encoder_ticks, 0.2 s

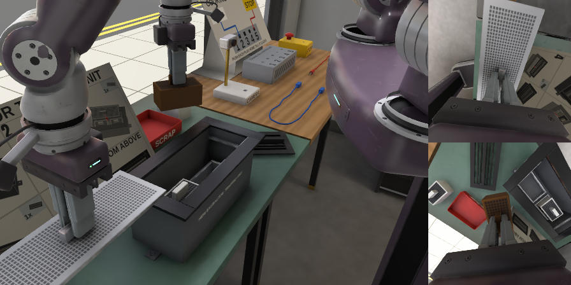R joints -10 32 15 97 0 36 -24, 464 -116 237, -1 0 -100, -55 83 1, 12. L joints 18 39 18 85 0 38 -129, 491 325 210, 1 0 -100, 93 -37 1, 11. Torso joints 821. Base. Camera 280 647 549, 11 -84 -52, -99 -15 4
1934,2413,2219,3155,2053,2457,1777,12,2248,2491,2253,3011,2049,2477,577,11,821,0,0,2048

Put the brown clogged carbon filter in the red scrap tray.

1981,2463,2203,3093,2053,2486,1838,0,2248,2490,2253,3012,2049,2478,578,0,821,0,0,2048
